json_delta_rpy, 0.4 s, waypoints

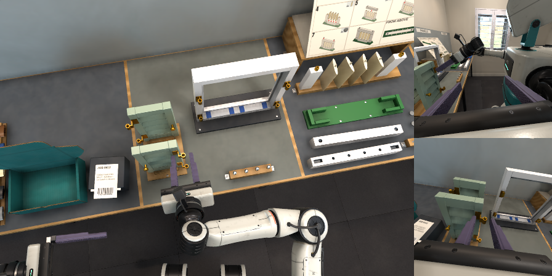R 539 62 226, 83 16 -53, 20 -98 0, 42. L 258 247 276, 13 -96 -23, -97 -18 17, 128. Camera 335 -12 1081, 30 0 -95, 1 -100 0

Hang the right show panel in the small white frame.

{"right": {"position": {"x": 7.0, "y": 1.0, "z": 0.0}, "rotation": {"roll": 0.1, "pitch": 0.0, "yaw": 0.1}, "grip": 0.01}, "left": {"position": {"x": 0.0, "y": -0.1, "z": 0.3}, "rotation": {"roll": 0.0, "pitch": -0.1, "yaw": 0.0}}}
